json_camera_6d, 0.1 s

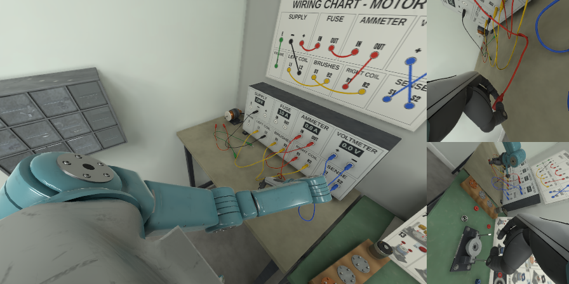R 501 433 216, 39 69 61, -6 -65 76, 11, tips 18 28 106, 17 66 108, 6 43 74. L 194 224 636, -38 78 49, 31 61 -73, 1, tips 18 -35 106, 19 -58 108, 7 -44 64. Base. Head 46 40. Camera 633, 0 -76 -65
{"right": {"position": [0.501, 0.433, 0.216], "rotation": [-0.918, 0.334, 0.215, -0.057, -0.647, 0.761], "gripper": 0.011, "thumb": [0.018, 0.028, 0.106], "index": [0.017, 0.066, 0.108], "middle": [0.006, 0.043, 0.074]}, "left": {"position": [0.194, 0.224, 0.636], "rotation": [0.870, 0.124, 0.478, 0.314, 0.607, -0.730], "gripper": 0.001, "thumb": [0.018, -0.035, 0.106], "index": [0.019, -0.058, 0.108], "middle": [0.007, -0.044, 0.064]}, "base": [0.000, 0.000, 0.000], "head": [0.798, 0.701]}

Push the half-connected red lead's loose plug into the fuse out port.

{"right": {"position": [0.501, 0.433, 0.216], "rotation": [-0.918, 0.334, 0.214, -0.058, -0.646, 0.761], "gripper": 0.011, "thumb": [0.018, 0.028, 0.107], "index": [0.017, 0.066, 0.107], "middle": [0.006, 0.043, 0.073]}, "left": {"position": [0.194, 0.222, 0.635], "rotation": [0.869, 0.126, 0.479, 0.313, 0.611, -0.727], "gripper": 0.000, "thumb": [0.018, -0.039, 0.104], "index": [0.019, -0.054, 0.106], "middle": [0.007, -0.044, 0.063]}, "base": [0.000, 0.000, 0.000], "head": [0.797, 0.702]}
